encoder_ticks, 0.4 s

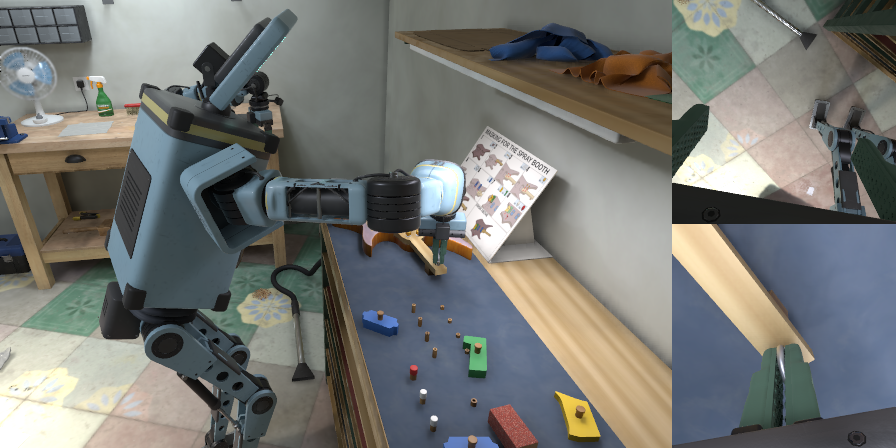R joints 131 59 -118 97 97 -76 -17, 507 -381 75, 0 0 -100, 79 -62 0, 5. L joints 135 83 -96 121 -80 101 -142, 374 415 191, 1 0 -100, -2 -100 0, 110. Torso joints 434. Base. Camera -233 -1136 711, 45 77 -46, 86 -51 -2
3536,2725,710,3152,3150,1178,1852,5,3583,2997,958,3426,1136,3202,429,110,434,0,0,2048

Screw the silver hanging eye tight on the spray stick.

3548,2724,695,3158,3150,1186,2473,0,3586,2997,961,3426,1137,3204,429,110,433,0,0,2048
